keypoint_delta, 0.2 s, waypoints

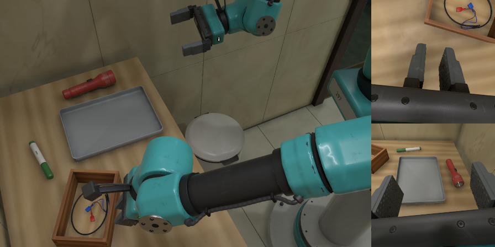R -9 618 788, -95 13 -28, -31 -26 91, 94. L -117 704 328, -47 88 -3, -6 1 100, 22. Camera 862, 0 78 62, 100 0 0

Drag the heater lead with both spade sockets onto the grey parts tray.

R500500500500500500500500500 L446517509516509491524509491
